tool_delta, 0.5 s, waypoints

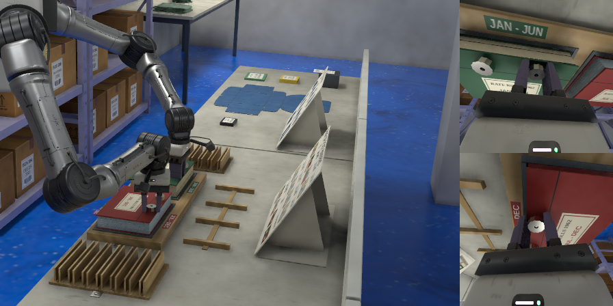R -171 777 1742, -1 100 0, -100 -1 -8, 27. L -119 777 2008, -1 100 0, -22 0 -98, 27. Base. Camera 862, 2 33 94, 100 -6 0

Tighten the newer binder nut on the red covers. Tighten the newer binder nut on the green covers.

R500499500501500501518 L500500500500500501518 B500500500
